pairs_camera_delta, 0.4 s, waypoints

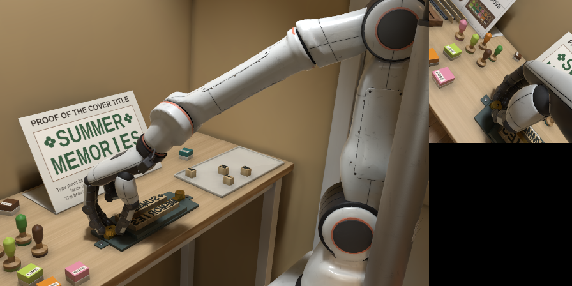R -220 179 967, -6 93 36, -96 -15 24, 13, tips 20 51 175, 34 87 178, 9 82 176, -14 60 80, -31 59 72. Base. Camera 571, 5 -93 -37

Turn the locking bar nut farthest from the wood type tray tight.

position x=+0 y=+0 z=-1 rotation rx=-0.5 ry=+12.8 rz=+4.7 grip=-13 thumb thumb_x=+5 thumb_y=+28 thumb_z=-10 index index_x=-3 index_y=-17 index_z=-6 middle middle_x=+0 middle_y=-8 middle_z=-4 ring ring_x=+0 ring_y=+2 ring_z=-1 little little_x=+1 little_y=+0 little_z=+0 | base forward=+0 left=+0 turn_left=+0.0
